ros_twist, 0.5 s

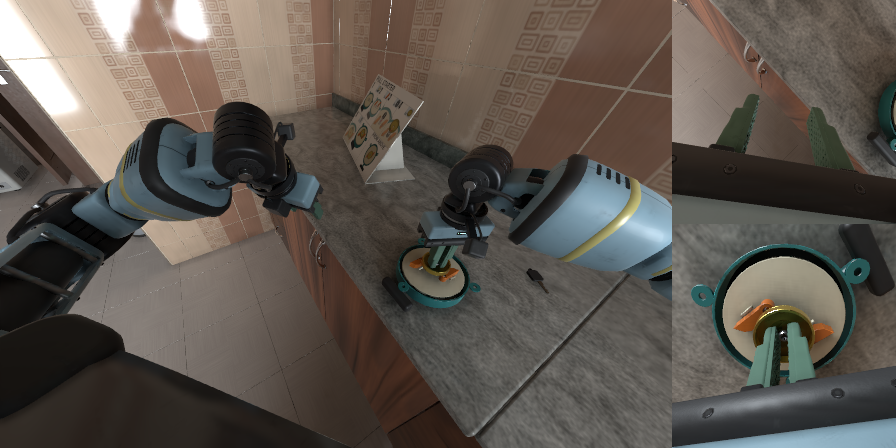R 535 -93 64, -1 0 -100, -36 93 0, 10. L 513 191 153, 51 -8 -86, -13 -99 1, 49. Base. Head 17 43. Camera 189 25 445, 70 22 -68, 30 -95 0

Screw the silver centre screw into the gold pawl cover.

right_twist: {linear: {x: 0.000, y: 0.001, z: 0.000}, angular: {x: -0.02, y: 0.00, z: -1.97}}
right_gripper: {position: 0.000}
left_twist: {linear: {x: 0.000, y: 0.000, z: 0.000}, angular: {x: 0.00, y: 0.00, z: 0.00}}
left_gripper: {position: 0.049}
cmd_vel: {linear: {x: 0.000, y: 0.000}, angular: {z: 0.000}}
head: {pan: 0.00, tilt: 0.00}
